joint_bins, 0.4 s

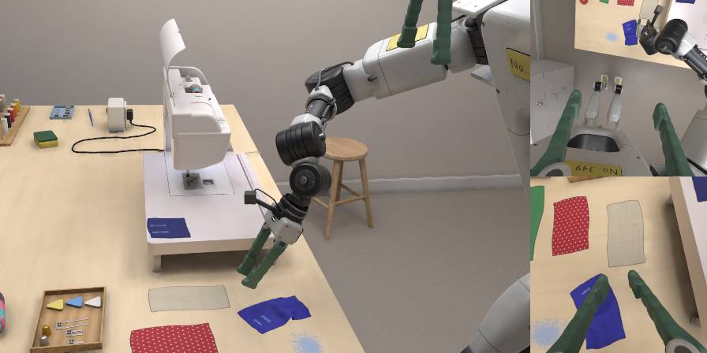R joints 86 29 -84 95 -59 -50 135, 621 -163 815, 50 3 -87, 6 -100 0, 34. L joints 170 -5 -88 93 -81 53 -167, 349 -64 1327, 0 0 -100, 0 -100 0, 124. Torso joints 475. Camera 842 890 1517, -21 -89 -40, -98 20 6

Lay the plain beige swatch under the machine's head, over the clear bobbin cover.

131 124 134 104 129 135 124 70 128 128 128 127 128 128 128 255 128
